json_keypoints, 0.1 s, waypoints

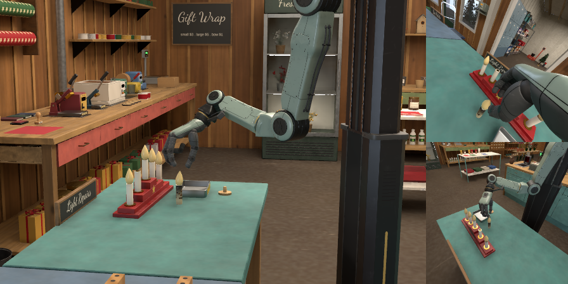R 459 -286 146, 11 20 -97, 99 8 13, 33, tips 20 30 148, 31 82 150, 8 82 150, -14 48 79. Camera 703 1741 567, -17 -97 -17, -98 17 0
{"arm": {"points": [444.9, -310.4, 262.5, 432.3, -288.1, 142.3, 484.8, -284.1, 149.2], "thumb": [19.6, 30.1, 148.5], "index": [30.6, 82.2, 149.7], "middle": [8.1, 82.3, 149.9], "ring": [-13.6, 48.1, 79.3]}}

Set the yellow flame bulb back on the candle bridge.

{"arm": {"points": [445.7, -304.6, 252.5, 431.5, -282.7, 132.0, 487.7, -279.1, 139.4], "thumb": [19.6, 28.1, 148.5], "index": [30.6, 84.2, 149.7], "middle": [8.1, 84.3, 149.9], "ring": [-13.6, 49.0, 79.0]}}
